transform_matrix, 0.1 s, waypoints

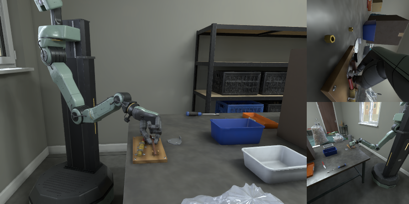R 347 711 30, 73 33 -60, -36 93 7, 0, tips 19 44 148, 22 68 150, 8 53 82, -13 49 72. Base. Camera 1058 904 361, -94 -26 -22, -26 96 1
matrix: -0.579 -0.363 0.730 0.347 -0.166 0.929 0.330 0.711 -0.798 0.070 -0.599 0.030; gripper: 0.000; thumb: 0.019 0.044 0.148; index: 0.022 0.068 0.150; middle: 0.008 0.053 0.082; ring: -0.013 0.049 0.072
base: 0.000 0.000 0.000

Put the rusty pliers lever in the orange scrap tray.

matrix: -0.582 -0.364 0.727 0.346 -0.168 0.929 0.331 0.711 -0.796 0.071 -0.602 0.032; gripper: 0.001; thumb: 0.020 0.051 0.146; index: 0.023 0.061 0.148; middle: 0.008 0.053 0.078; ring: -0.013 0.050 0.069
